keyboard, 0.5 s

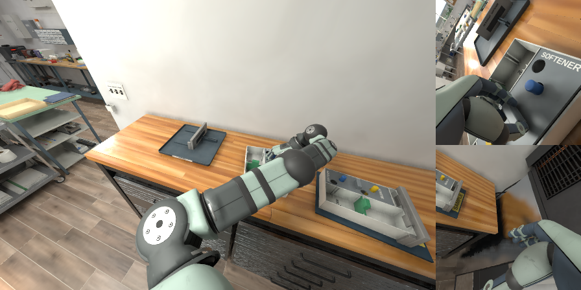R 481 128 -139, 0 100 1, 87 0 50, 81, tips 13 -10 103, 18 89 104, 3 90 105, -11 90 102. L 266 487 462, 1 100 -5, 96 -2 -29, 29, tips 12 -19 104, 18 -55 104, 3 -65 105, -10 -55 102. Base. Head 60 40. Camera 1585, 0 64 77, 100 0 0

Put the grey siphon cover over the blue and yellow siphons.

L> d2 f4 s2 i1 j2 x15
